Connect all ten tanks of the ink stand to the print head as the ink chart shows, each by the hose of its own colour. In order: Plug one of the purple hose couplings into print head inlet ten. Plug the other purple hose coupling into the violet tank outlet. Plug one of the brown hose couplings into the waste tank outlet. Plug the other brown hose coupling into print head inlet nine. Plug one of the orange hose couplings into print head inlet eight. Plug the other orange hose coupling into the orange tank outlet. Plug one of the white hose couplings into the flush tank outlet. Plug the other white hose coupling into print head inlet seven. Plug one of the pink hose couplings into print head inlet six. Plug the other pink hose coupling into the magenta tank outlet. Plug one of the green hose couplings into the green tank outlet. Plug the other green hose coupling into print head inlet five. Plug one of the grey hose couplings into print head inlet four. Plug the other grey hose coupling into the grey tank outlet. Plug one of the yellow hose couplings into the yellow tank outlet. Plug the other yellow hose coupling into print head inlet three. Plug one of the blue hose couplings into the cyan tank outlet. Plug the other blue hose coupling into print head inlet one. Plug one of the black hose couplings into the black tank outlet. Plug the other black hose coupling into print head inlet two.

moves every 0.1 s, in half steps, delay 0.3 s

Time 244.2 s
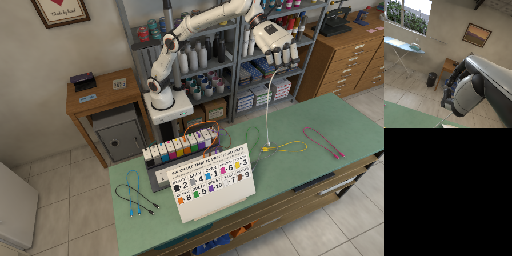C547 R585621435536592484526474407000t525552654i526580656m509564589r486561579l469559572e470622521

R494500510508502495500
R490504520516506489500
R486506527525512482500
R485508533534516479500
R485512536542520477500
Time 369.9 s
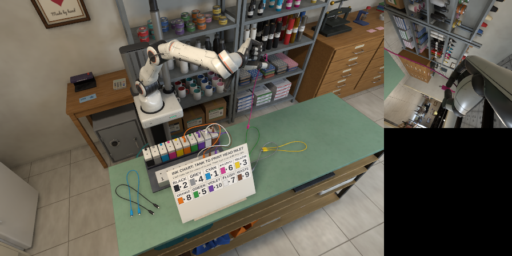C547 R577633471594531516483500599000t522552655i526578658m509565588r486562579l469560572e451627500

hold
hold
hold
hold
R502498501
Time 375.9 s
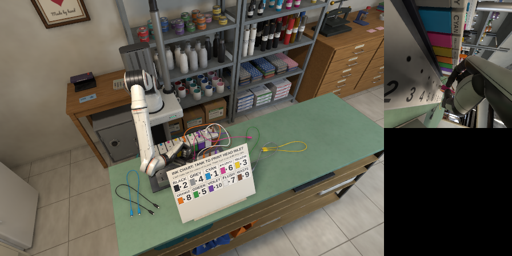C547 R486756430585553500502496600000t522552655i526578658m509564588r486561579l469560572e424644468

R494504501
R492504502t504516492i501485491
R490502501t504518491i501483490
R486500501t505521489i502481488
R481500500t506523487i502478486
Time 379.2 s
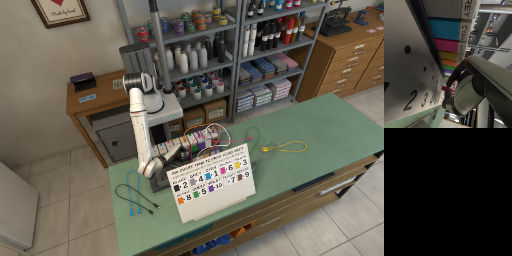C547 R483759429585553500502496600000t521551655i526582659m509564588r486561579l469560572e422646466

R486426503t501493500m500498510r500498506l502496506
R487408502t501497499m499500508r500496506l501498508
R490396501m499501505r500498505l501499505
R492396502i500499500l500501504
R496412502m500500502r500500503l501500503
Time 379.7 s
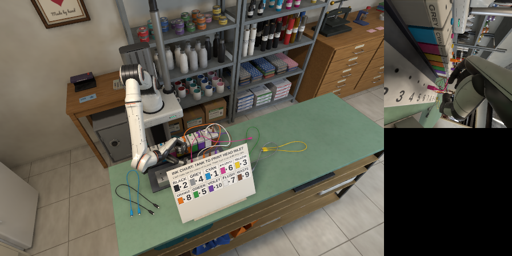C547 R478744429585553500503496600017t523540656i524594657m509561601r486558587l469556579e419639472

R501434503r500500502
R502466501r500501502
R502488501r500501502
hold
hold
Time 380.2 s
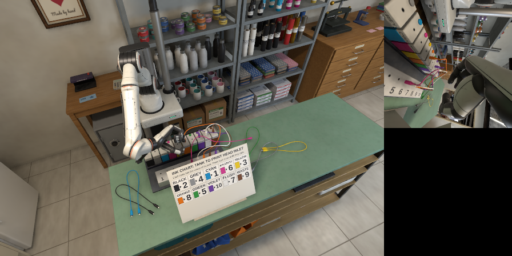C547 R477722429584554499503496600017t524539654i524594657m509562605r486556592l470555584e418629483

hold
hold
hold
R501500503
hold
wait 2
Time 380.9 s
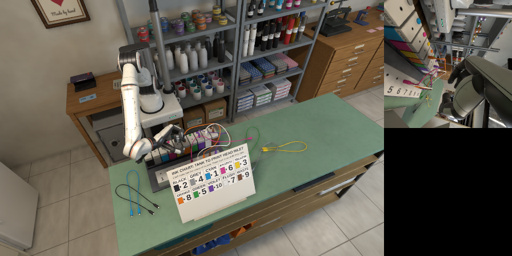C547 R477721429585553500502496600017t524539654i524594657m509562605r486557594l470556585e418629483

B500496500
B500485500
B500470500
B500456500
B501447500
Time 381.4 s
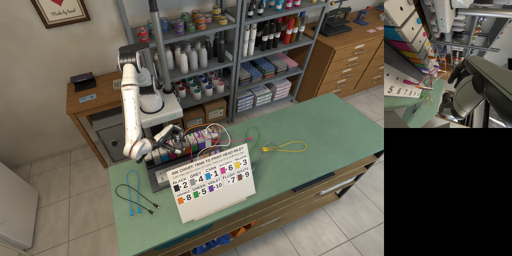C547 R477722429585553500502496600017t524539654i524594657m509562605r486557594l470556585e418629483

B501443501
B500446501
R501498503 B500454500
B500466500
B500481500
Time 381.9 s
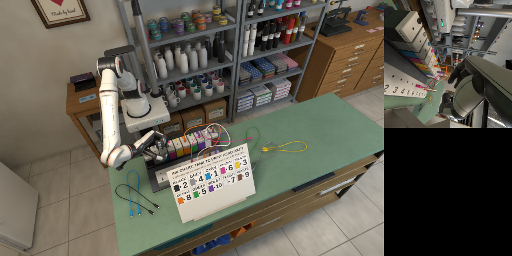C547 R452722419585553500502496600017t524539654i524594657m509562605r486557594l470556585e396629474

hold
hold
hold
hold
hold
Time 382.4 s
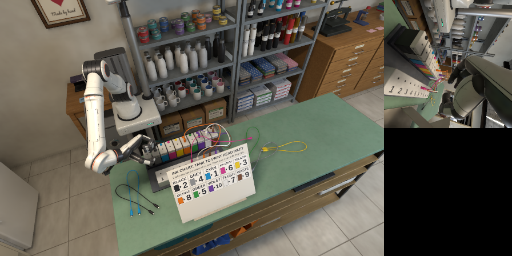C547 R441721415585553500502496600017t524539654i524594657m509562605r486557594l470556585e381629469

hold
hold
R515482509497498501500
R533464518493494500500
R553456525479482504500
R563460527466470505500
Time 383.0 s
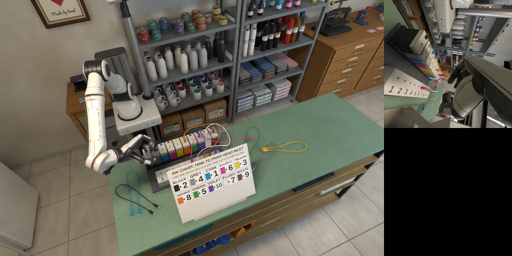C547 R441722415585553500502496600017t524539654i524594657m509562605r486557594l470556585e382629469

R571468530462464505500
R570478531461462502500
R568484530461460502500
R568488530463460503500
R567492529463462503500
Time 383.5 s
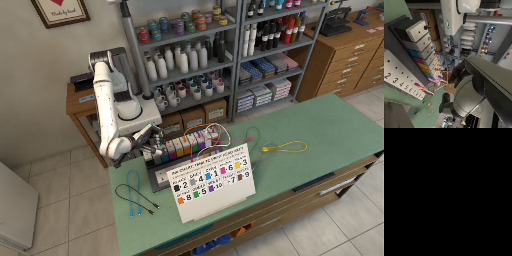C547 R455713421583556505482518597017t524539654i524594657m509562605r486557594l470556585e388623479

R567494529462460500500
R562494529463460499500
R562496529463460499500
R560496528463462499500
R560496528464460497500
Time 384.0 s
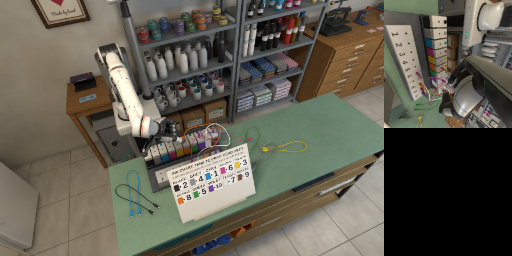C547 R474711430578561515449548571017t524539654i524594657m509562605r486557594l470556585e396620487

R560494528464460497500
R560494528464460497500
R559496527465460495500
R559496527465460495500
R559496527465458495500
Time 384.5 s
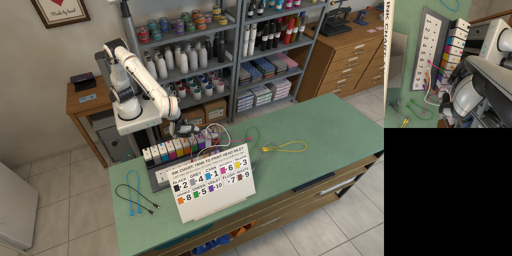C547 R491711437572566523430567527017t524539654i524594657m509562605r486557594l470556585e402618495

R560496528465458495500
R560496528466458493500
R560496528466460493500
R562496529465458492500
R564496530466458493500
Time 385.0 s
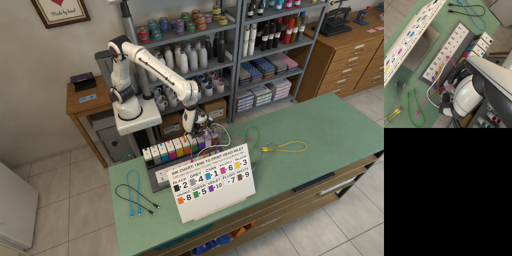C547 R508711445564572528433570476017t524539654i524594657m509562605r486557594l470556585e407618501

R563496532468458492500
R564496530468458492500
R566496531468458492500
R567498532468458492500
R567498532468458492500
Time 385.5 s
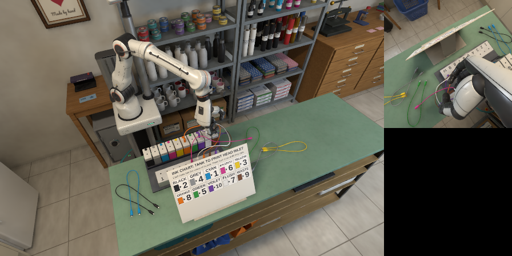C547 R526711453556577530456559432017t524539654i524594657m509562605r486557594l470556585e411618506

R569498533468456492500
R572506532469458493500
R575518534469458493500
R572542532470456496500
R562562529471456498500
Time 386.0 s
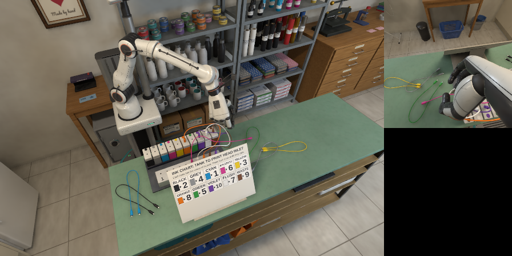C547 R544711462548583528494535407017t524539654i524594657m509562605r486557594l470556585e416620509

R542592519473456502500
R524612510474458505500
R510626504479462508500
R505624503483466508500
R505616503490478505500
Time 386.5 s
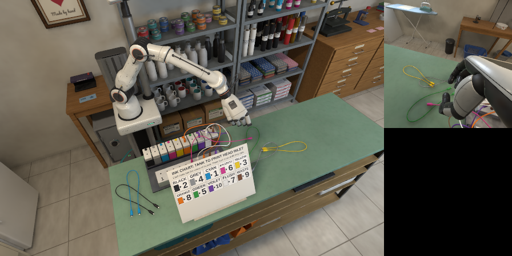C547 R562724470537590523535509407017t524539654i524594657m509562605r486557594l470556585e428627509

R507600504494488501500
R507582504497496501500
R505562503
R502532501
R498508499
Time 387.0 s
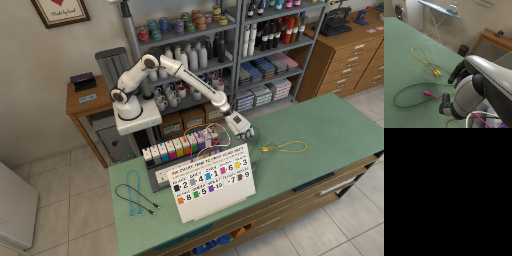C547 R565756471525595519559500419017t524539654i524594657m509562605r486557594l470556585e441639506

hold
hold
hold
hold
R497498498
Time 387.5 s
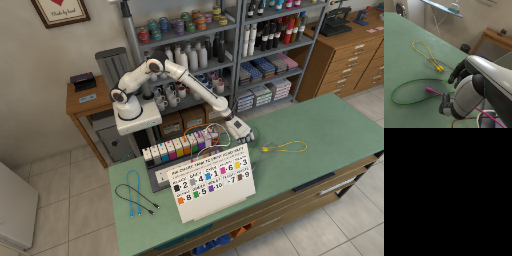C547 R566764472524595518559500419017t524539654i524594657m509562605r486557594l470556585e445644506

hold
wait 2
R518512513500498500500t500505500i500495499
R537528528501496498500
R546542533501496498500i500496500
R543542529499496497500t501503499i501496499m500500499r500500499l500500499
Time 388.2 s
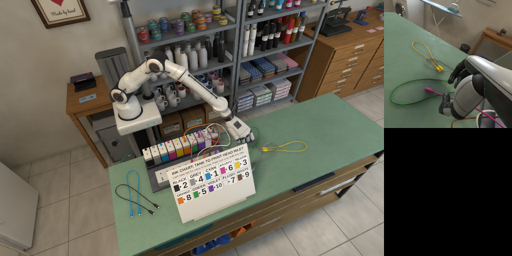C547 R566765472525595518559500419017t524539654i524594657m509562605r486557594l470556585e445644505

R530540521t500499500i500499500m500500501r500500501l501500500
R516536512t500499500i500497499m500501500r499500500l500500499
R507524504t500505498i501493497m500501497r500501497l500500497
R503514502t500501500i500501500m500501501r500501500l500500501
R508504491t500500501r500500501l500500501
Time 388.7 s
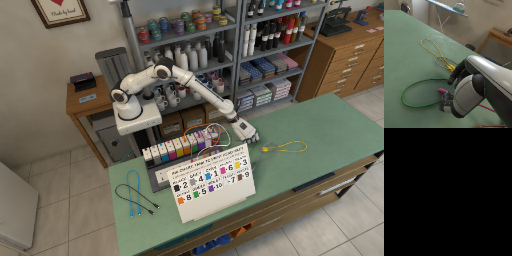C547 R576775479524595519562500421009t525545654i525588656m509561604r486557593l470556584e453655507

R512500481500500500500m500500503
R508498484
hold
R495498504
R492500509
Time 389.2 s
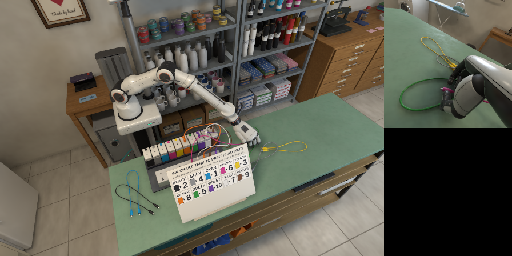C547 R579779477524595519562500421010t524545655i525589656m509562606r486557594l469556585e455660506

R492502509
R494502506
hold
hold
hold
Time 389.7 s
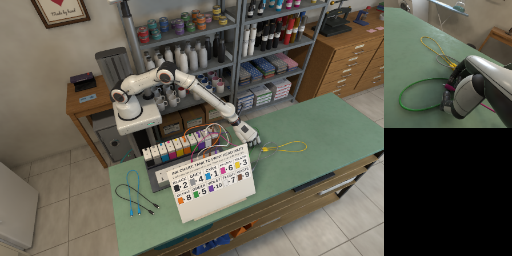C547 R578780477524595519562500421010t524544655i525589656m509562606r486557594l469556585e455660506

Rt500507500i500496501
hold
Ri500495500
Ri501494500
Rt500501500i501494500
Rt500502500i501495500
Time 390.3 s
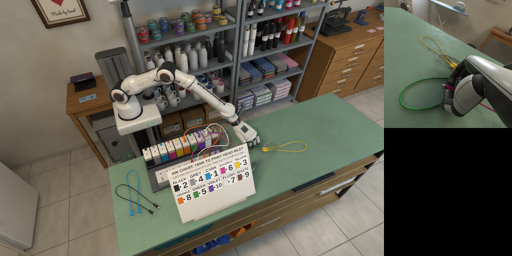C547 R578780478524595519562500421003t524550655i525586657m509562606r486557594l469556585e455660506

Rt500498499i500499499
Rt501507496i501492495m500500498r500500498l501500498
Rt502516491i503484490m500499495r500500496l501501496
Rt503523488i504479487r500500496
R497498501m500500495r500500496l501501496
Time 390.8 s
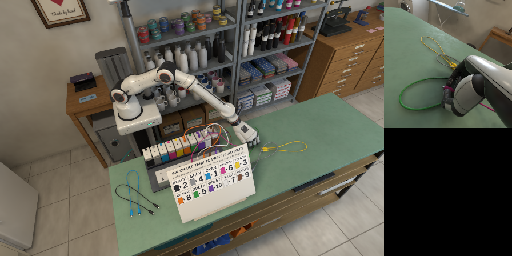C547 R578780478524595519562500421000t524551655i526581657m509562606r486557594l469556585e455660506

Rt503522488i504479487m500500495r500500496l501501497
Rt502520489i503480488r500501496l501501497
Rt502516492i503484491m500500496r500501496l500501497
Rt501512494i502488494m500500496r500501496l500501497
Rt501509496i500490495m500500496r500501496l500501497
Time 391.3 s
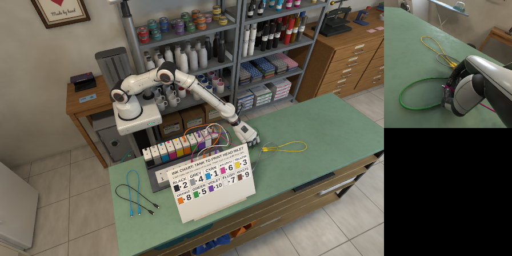C547 R578780478524595519562500421000t525553654i526580656m509562598r486557587l470557579e455660506

Rm500500496r500501496l500501497
Rm500501496r500501496l500501497
hold
Rt501510495m500502498r499502498
Ri502489494
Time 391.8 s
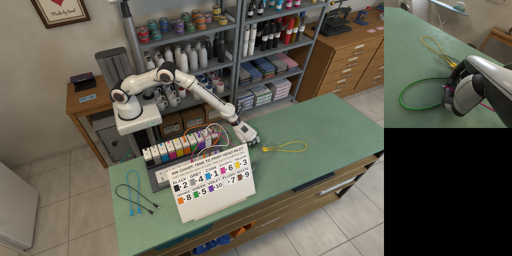C547 R578780478524595519562500421000t525553654i527580656m509562592r486559582l469559574e455660506

Rt501505497i501494497r500501500
Rt500500501i499500500m500499501r501499501
Rt500499500i499501500
Rt500498500i500502500r500499500
Rt500498500i500502500
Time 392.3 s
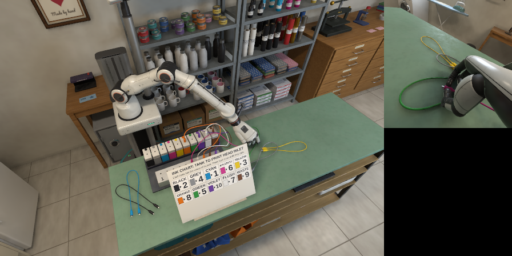C547 R578780478524595519562500421000t525552654i527580656m509564589r486560580l469559572e455660506

Rt500497500i500503500
Rt500492500i499510500m500499506r499500504l501498504
Rt500487502i498514500m500499508r500499505l500498504
Rt500490501i498510500m500500509r500498510l501497508
Rt500494500m500500509l501498506
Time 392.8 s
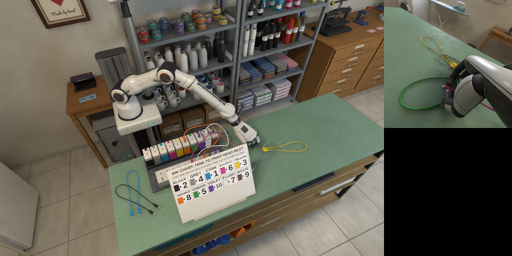C547 R578780478524595519562500421003t524549654i526584657m509562590r486559580l469559572e455660506

Rt499497501m500500507r500500506l500500504
Rt500499499r500500503l500500502
Rm500500502r499500503l500500503
hold
hold
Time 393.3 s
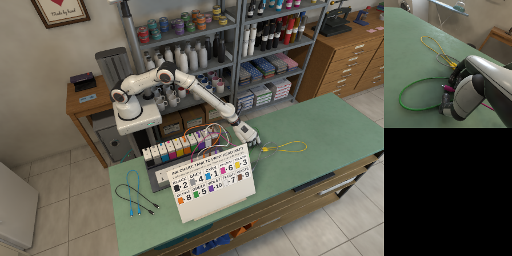C547 R578780478524595519562500421020t524537655i524595657m509561604r486557591l469556581e455660506

Rl501500501
R497494501
R497490501
R497476501
R496456502
R498456503
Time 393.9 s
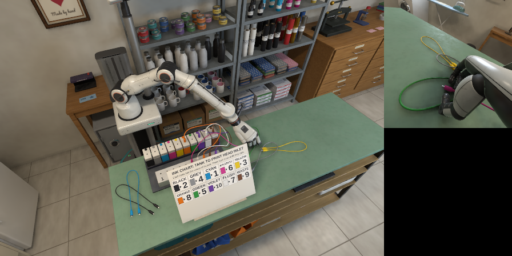C547 R578780478525595519562500421020t524537654i524595657m509561605r486557594l470556584e455660506

R496478502
hold
R497500501
hold
R492488498t500501500i500499499
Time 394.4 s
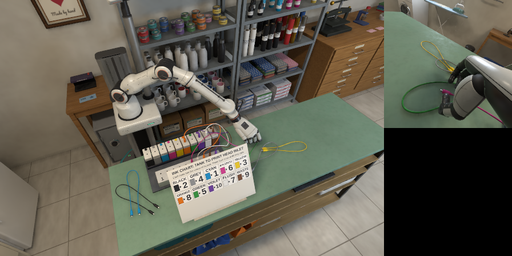C547 R578773478525595519561500421020t524537654i524595657m509561605r486557594l470556584e453655507

R484476492t500504499i500496498m500501498r500501498l500500499
R472464485t500501500i500499500m500501500r501500500l500499500
R460460480t500504499i501496499m500500498r500500498l500500498
R457468478500498500500t500507498i501494498m500500495r500500496l501501496
R460480480t500500501i500500501m500500502r500500501l501500501
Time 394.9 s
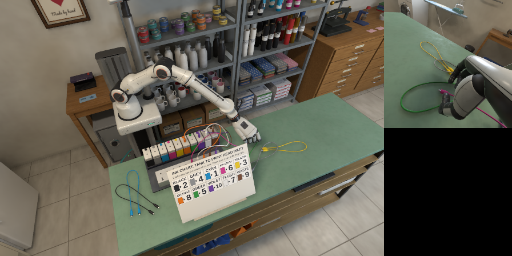C547 R576770477525595519562500421017t524539654i524593655m509562604r486557593l470556584e452653507

R469492486m500500503l500500502
R484496495m500500503r500500503
Rm500500501r500500501l500500501
hold
hold
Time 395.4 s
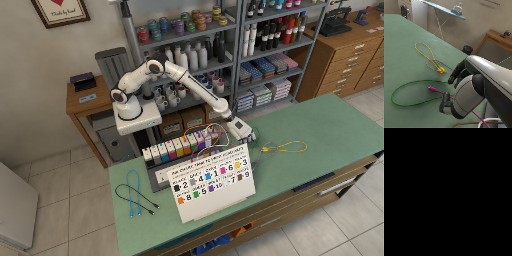C547 R567764471525595519562500422015t524541655i525593657m509562605r486557593l470555584e445645504

hold
R515514509t500503500i500497500
R533532518499498502500t500504499i500497499r500500499
R540544522499496502500t500503500i500498500r499500500
R540544520t500503499i500497499m500500499r500500499l500500499
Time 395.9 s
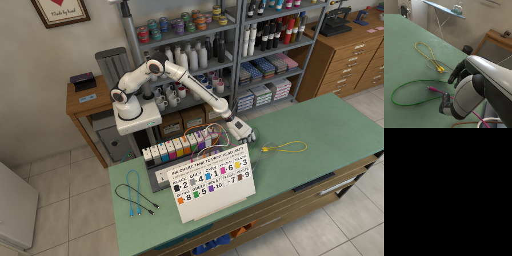C547 R568764471525595519562500422016t524540655i524593657m509562605r486557594l470555584e445644504

R528540512499498497500t500500501i500499500m500500501r500500501l501500500
R516536508t500501499i500497499m499500500r500500499
R505524503t500499500i500501500m500500501r500500501
R499514502t500499500
R498504499
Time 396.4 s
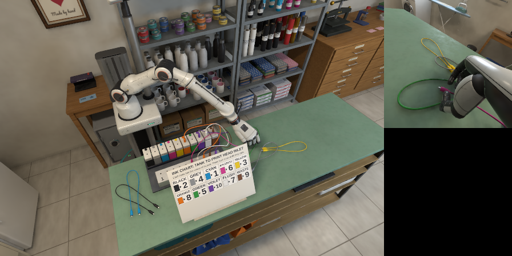C547 R577777476523595520564500423010t524544655i525590656m509561605r486557594l470555584e453656505

R498500499500500500500
hold
hold
R499498502t500503500i500498500
R499500502t500505500i500495500
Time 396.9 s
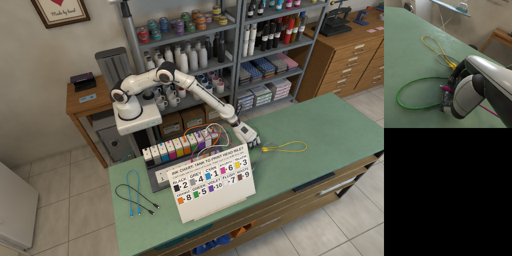C547 R577780476523595520564500423012t524543655i525591656m509561605r486557594l470555584e455659505

hold
R497500501t500503500i501495500
Rt500502500i501495500
Rt500502500i501495500
Rt500503500i500495500
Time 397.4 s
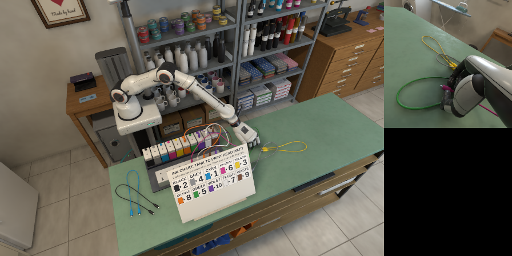C547 R577780476523595520564500423005t524548655i525587656m509561605r486557594l470555584e455660505

Rt500503500i500495500
Rt500499500i500499500
Rt501507496i502492495m500500498r500501498l500500498
Rt502516491i503484490m500500495r500500496l500500496
Rt503523488i504479487r500500496l501500496
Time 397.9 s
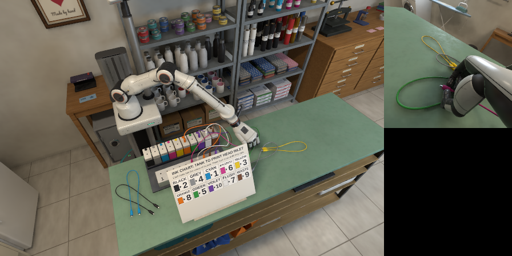C547 R577781476523595520564500423000t524550655i526581657m509561605r486557594l470555584e455660505

Rm500500495r500500496l501501496
Rt503523489i504480489m500500495r500500496l501501496
Ri504479488r500500496
Rm500500496r500501496l500501497
R496496502m500500496r500501496l500501497
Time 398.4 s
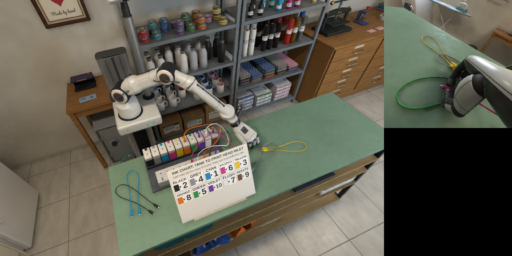C547 R577781476523595520564500423000t525552654i527579655m509561599r486557589l470556580e455660505

hold
Rm500500496r499501496l500501497
hold
Rm500501497r499501497l500501498
Rm500502498r500502498l500501499
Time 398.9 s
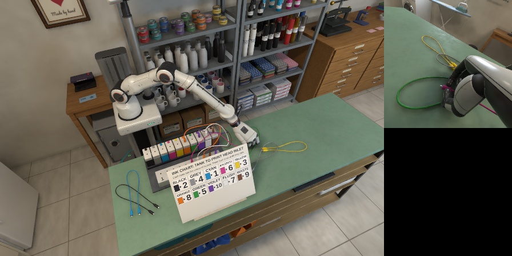C547 R577780476523595520564500423000t524552654i526579656m510562593r487558583l470557575e455659505

R499488502
R499472502
R497450501t504522488r499502499
R494432501
R496410502
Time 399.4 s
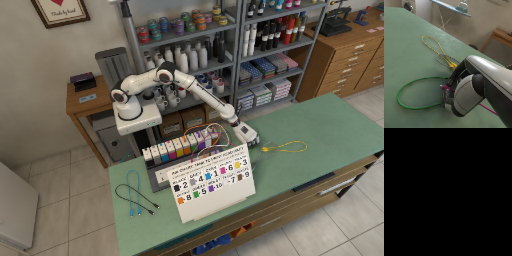C547 R577779477523595520564500423000t524552654i526579656m510563589r486560580l469559572e455659505

R496392502
R496380500503504499500
R496372500509512496500
R493372500517522492500
R489372498525532490500
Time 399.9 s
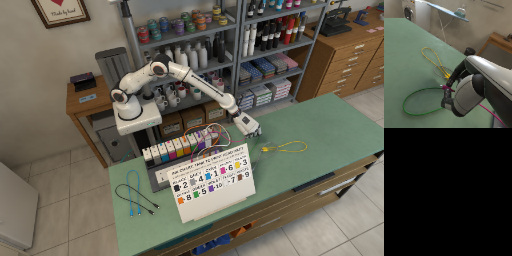C547 R577757476524595520564500423000t524552654i526579656m510564589r485561579l469559572e449649507

R477380495530538493500
R463390491534540495500
R445412490534542498500
R430436485536542503500
R419458483536540506500
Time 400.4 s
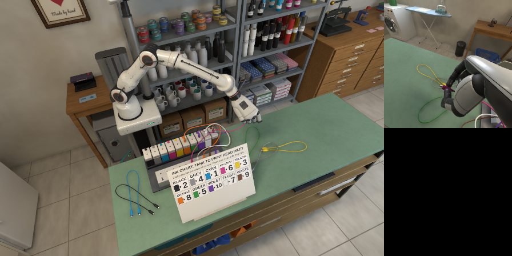C547 R575723476538588529541512410000t524552654i526579656m510564589r485561579l469559572e437635509

R417476482537540509500
R416490484536542510500
R418496485535540512500
R420500486537540513500
R421500484537540513500
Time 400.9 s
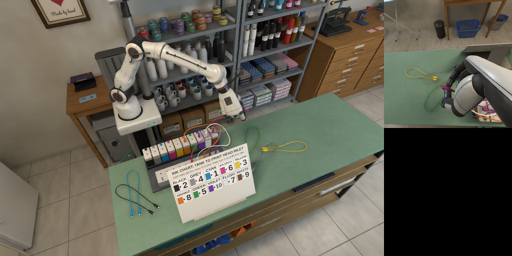C547 R557710472551577539503543410000t524552654i526579656m510564589r485561579l469559572e423624509

R421500484537540513500
R422500485537542513500
R424500486534542514500
R426500487534540514500
R425500489535540512500
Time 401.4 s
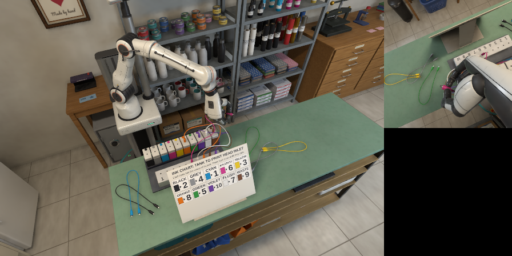C547 R536709468560569541467568435000t524552654i526579656m510564589r485561579l469559572e414619508

R426500487535542512500
R427500488537540513500
R427500488537540513500
R427500488535540512500
R429498489534540514500
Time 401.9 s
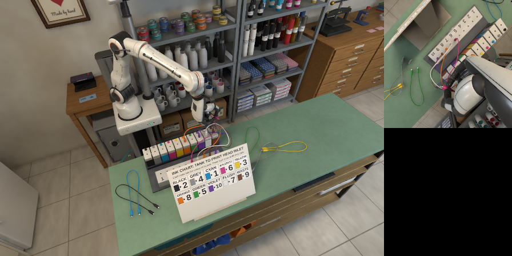C547 R518709464569563536441577477000t524552654i526579656m510564589r485561579l469559572e406616506

R427498488537542513500
R427500488537542513500
R427498488535540512500
R427498488538540511500
R426500490538540511500
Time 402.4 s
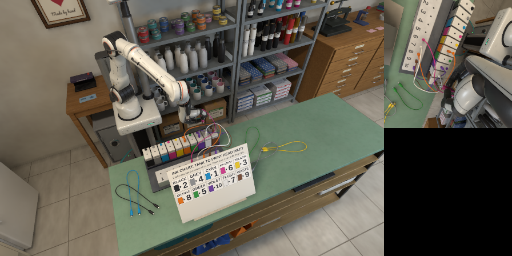C547 R499708461575560528434570526000t524552654i526579656m510564589r485561579l469559572e399615505

R426500487536540510500
R425498489537540509500
R425500489537540509500
R425504489537540509500
R425508489538540507500
